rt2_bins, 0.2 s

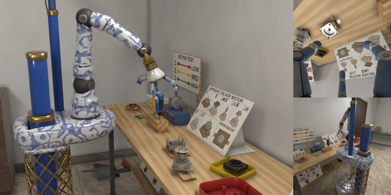R 430 -195 278, 36 -19 -91, 84 48 23, 110, tips 0 -63 147, 55 32 147, -54 32 147. Base. Camera -201 -1568 656, 35 90 -25, 93 -36 0

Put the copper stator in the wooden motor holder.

0 128 128 128 128 128 128 57 128 128 128 128 128 128 128 128 128 130 149 128
